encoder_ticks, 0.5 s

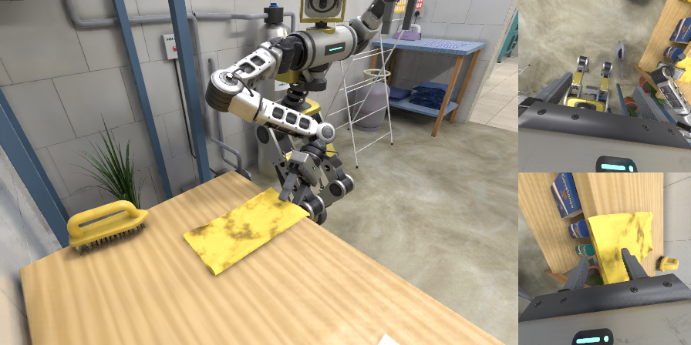R joints 69 75 -102 121 -152 102 51, 351 -478 1, 17 -78 -61, -1 -62 79, 59. L joints 143 2 -101 74 -37 98 -110, 338 -50 372, 0 0 -100, 0 -100 0, 110. Torso joints 316. Camera 731 -903 459, -64 54 -54, 66 75 -3
2837,2906,888,3420,321,3205,2626,59,3679,2069,895,2889,1633,3160,800,110,316

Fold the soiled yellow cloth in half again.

2863,2950,914,3442,335,3206,2575,59,3679,2069,895,2889,1633,3160,800,110,316
